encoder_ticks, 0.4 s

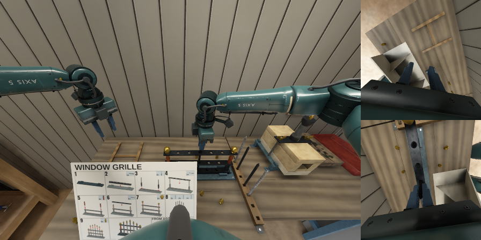R joints 101 27 -107 97 -82 77 154, 460 -91 223, 0 -1 -100, -100 -6 0, 9. L joints 123 51 -125 98 -71 80 91, 471 286 301, 0 0 -100, 78 -63 0, 38. Torso joints 497. Base. Camera 116 -1 619, 80 0 -60, 0 -100 0
3192,2355,826,3154,1113,2923,3805,9,3451,2625,623,3167,1244,2954,3078,38,497,0,0,2048

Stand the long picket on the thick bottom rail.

3195,2353,818,3154,1115,2917,3805,22,3451,2625,623,3166,1245,2954,3078,38,497,0,0,2048
